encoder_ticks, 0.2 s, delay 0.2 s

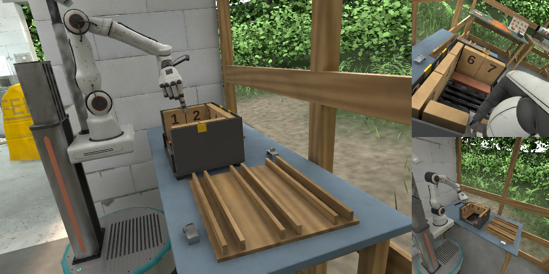R joints -12 -8 127 -65 87 105, 459 -67 237, 15 -4 -99, -16 -99 1, 0, tips 21 55 176, 24 77 178, 9 64 89, -15 61 79, -31 60 72. Torso joints 470. Base. Camera 270 -1323 475, 21 92 -32, 96 -26 -11
1911,1961,3490,1305,3040,3240,0,21,55,176,24,77,178,9,64,89,-15,61,79,-31,60,72,470,0,0,2048

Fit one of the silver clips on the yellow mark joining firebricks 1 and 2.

1909,1948,3466,1298,3081,3202,0,22,50,176,23,82,178,9,63,92,-15,60,82,-31,59,75,470,0,0,2048
